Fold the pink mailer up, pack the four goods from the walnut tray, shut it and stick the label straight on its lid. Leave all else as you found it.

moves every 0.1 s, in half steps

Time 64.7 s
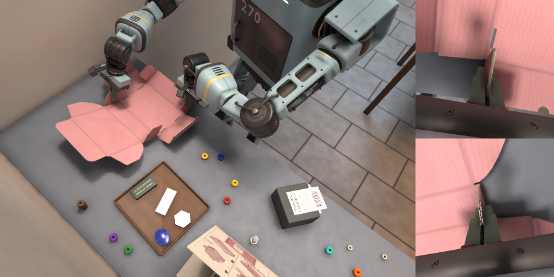C559 R427737426474593473427500569002e472687511 L500740421493600494427500569002e552673365

R519498517456498540500 L499496492543498458500
R519500517456498540500 L498498490545500455500
R521502517458500538500 L498498490543500458500
R517504515467500530500 L499500492536500465500
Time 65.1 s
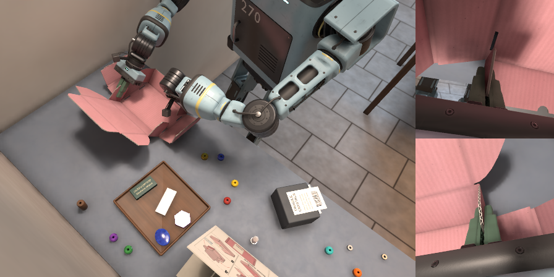C559 R431736429449567446427500569002e484695532 L499739419524594526427500568002e551674366

R512504510478498522500 L499500496526500475500
R507506503495498507500 L502500500508500490500
R501506494502496498500 L502502502493500505500
R496506489514496485500 L505502503479500518500
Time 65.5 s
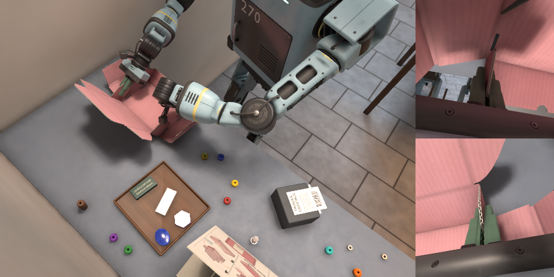C559 R432736431446562443427500569002e488696534 L499739419530590533427500568002e551675368

R492506487526498475500 L507502507470500528500
R489508486531500470500 L507502507467500530500
R489508486533500470500 L507504507467500530500e500488488
R490510488533500470500 L505504507467500532500e495488495
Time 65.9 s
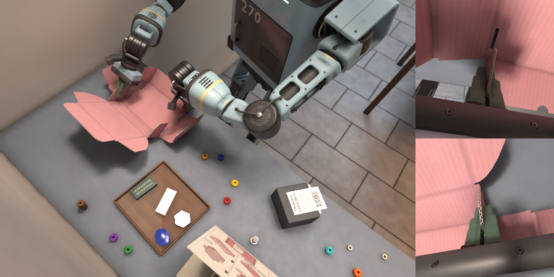C559 R430736428462583459427500568002e477690523 L501739421509599509427500568002e552673364

R492510487531500470500 L505504507469500532500
R495508493521500480500 L503502504479500520500
hold
hold
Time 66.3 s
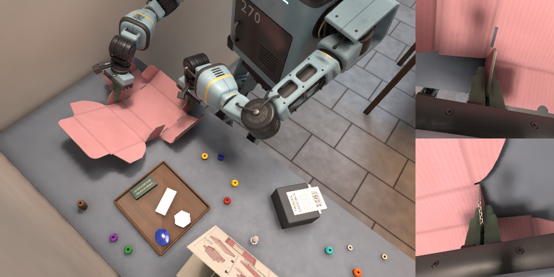C559 R429737426475593473427500568002e472687512 L502740422494600493427500568002e551672365

R500502500506498497528 L498500500495500505528
R500502498510498490500 L498502498488500512500
R497500494514500485500 L500504498481498518500
R493496495519500482500 L500504500474500523500
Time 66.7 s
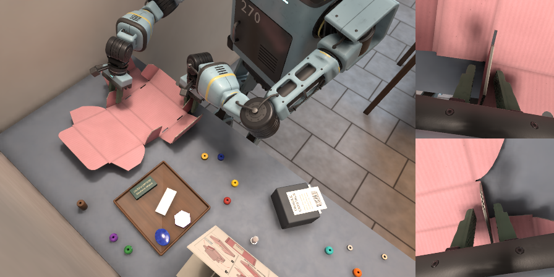C559 R429738426481596479427501568030e471685508 L502740421486598485427500568030e551673366

R493496497526500477500 L500504502467500530500
R493494495530500472500 L500504502464500535500e480506536
R495494495532500472500 L502502502464500535500
R495494495530500472500 L502500502464500535500
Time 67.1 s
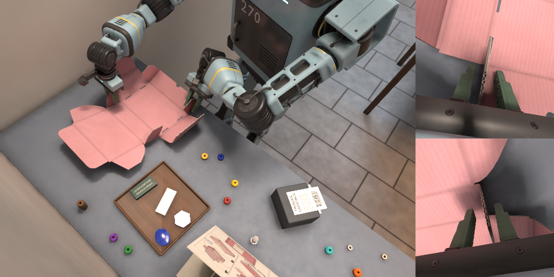C559 R427736425500600500427500568030e468677490 L502741422463584460427500568030e547674373

R497494494524500477500 L502500502469500530500
R497494496519500482500 L501500504476500523500e489508539
R498496500512500490500 L500498502484500515500
hold
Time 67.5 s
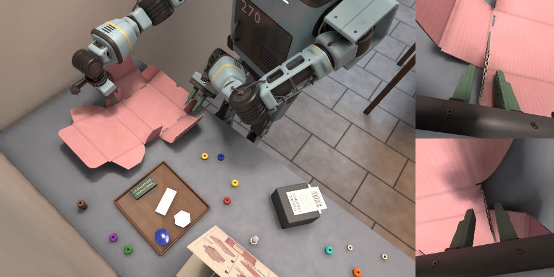C559 R427735424513598514427501568030e469667473 L502741422450568447427500568030e545676381

R500504502502500500500
hold
hold
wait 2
L500502500
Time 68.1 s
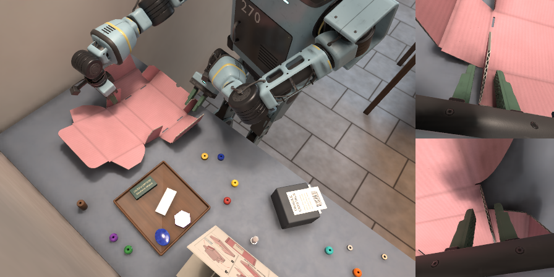C559 R427735424514598515427500568030e469667473 L502740422449567446427500568030e545676381

L502504500
hold
hold
R498502500500500500470 L500500500498500500470
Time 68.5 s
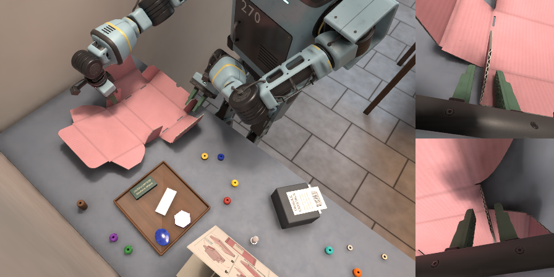C559 R427735424514598515427500568030e469667473 L503741422449567446427500568030e545677381

R498504500 L500500500498502500500
hold
hold
R500500500
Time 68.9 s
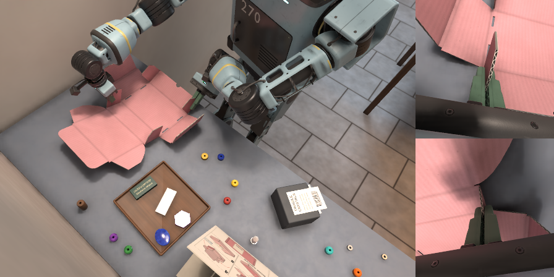C559 R426736424514598515427500568003e469667472 L502741422449566446428500569002e545677381

hold
R503498504495500505500 L498500498507500493500
R505496505488500512500 L497498496516500485500
R508496511483500517500 L495498495521500480500
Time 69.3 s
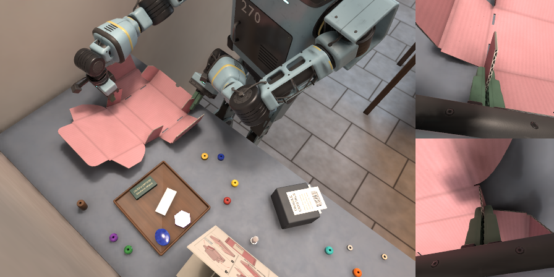C559 R427735425509599510427500568002e468671480 L502741421452572450428500569002e545676378

R508494513479500520500 L493498495526500475500e507482460
R510494512476500523500 L493498493529500470500
R513496514472498527500 L492498491535500465500
R517496515467498532500 L490498490540500460500
